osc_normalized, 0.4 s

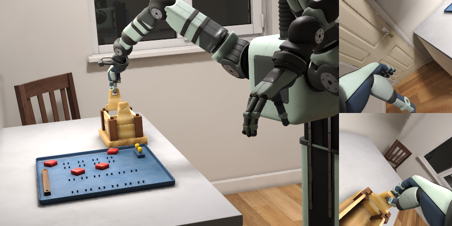R 284 -738 181, 4 -6 -100, -17 -98 5, 4, tips 12 30 105, 17 48 106, 4 46 106, -8 34 55. L 437 351 266, 0 0 -100, -100 0 0, 81, tips 13 10 103, 18 -89 104, 3 -89 105, -11 -90 102. Base. Camera 1144 1218 554, -48 -85 -22, -86 50 -7

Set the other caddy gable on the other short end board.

[-0.004, 0.000, -0.048, 0.002, -0.013, -0.014, 1.00, 0.000, 0.000, 0.000, 0.000, 0.000, 0.000, 0.000, 0.000, 0.000, 0.000, 0.000, 0.000, 0.000, 0.000, 0.000, 0.000, 0.000, 0.000, -1.00, 0.000, 0.000, 0.000, 0.000, 0.000, 0.000, 0.000, 0.000, 0.000, 0.000, 0.000, 0.000, 0.000, 0.000, 0.000]
